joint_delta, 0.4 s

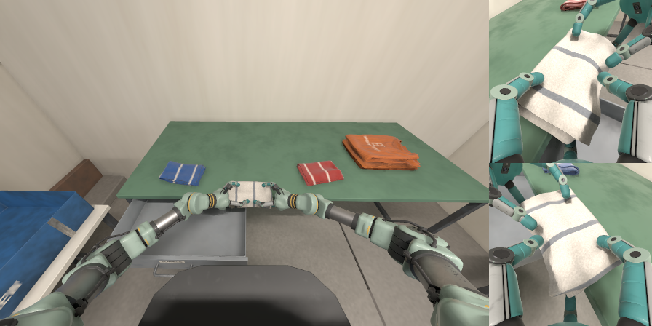R joints 45 39 -76 83 -92 16 -115, 582 -89 814, 50 71 -50, 70 -67 -25, 92, tips 0 -54 146, 46 27 147, -47 27 147. L joints 35 28 -56 83 -120 32 -110, 584 27 815, 50 -71 -50, -70 -67 25, 92, tips 0 55 147, 46 -27 147, -47 -27 147. Torso joints 422. Base. Head 0 42. Camera 110 0 1463, 74 0 -67, 0 -100 0

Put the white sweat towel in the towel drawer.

R509504491504508500526479t500512499i488493499m513492499 L500504506505502511519479t500487500i488507499m512507499 B500500500
